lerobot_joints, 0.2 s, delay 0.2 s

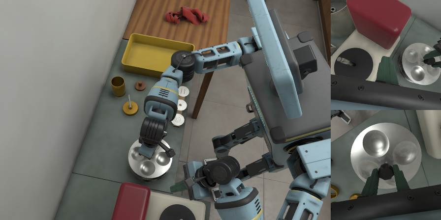R joints 115 -2 -83 62 -96 95 -81, 559 49 138, 2 -1 -100, 58 81 1, 31. L joints 100 53 -60 132 -125 96 68, 505 223 221, 64 -1 -77, -1 -100 1, 0. Torso joints 412. Base. Camera 627 397 1107, -14 -47 -87, -98 18 6
{"right_j1.pos": 114.7, "right_j2.pos": -1.9, "right_j3.pos": -83.1, "right_j4.pos": 62.4, "right_j5.pos": -95.8, "right_j6.pos": 95.3, "right_j7.pos": -80.7, "right_grip.pos": 29, "left_j1.pos": 100.0, "left_j2.pos": 52.8, "left_j3.pos": -59.6, "left_j4.pos": 132.1, "left_j5.pos": -124.5, "left_j6.pos": 96.4, "left_j7.pos": 67.9, "left_grip.pos": 0, "t1.pos": 411.6, "forward.pos": 0.0, "left.pos": 0.0, "turn_left.pos": 0.0}

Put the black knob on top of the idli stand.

{"right_j1.pos": 114.6, "right_j2.pos": -2.4, "right_j3.pos": -83.4, "right_j4.pos": 62.4, "right_j5.pos": -95.9, "right_j6.pos": 95.5, "right_j7.pos": -80.3, "right_grip.pos": 18, "left_j1.pos": 100.0, "left_j2.pos": 52.8, "left_j3.pos": -59.5, "left_j4.pos": 132.1, "left_j5.pos": -124.5, "left_j6.pos": 96.4, "left_j7.pos": 67.8, "left_grip.pos": 0, "t1.pos": 411.4, "forward.pos": -0.1, "left.pos": -0.1, "turn_left.pos": 0.0}
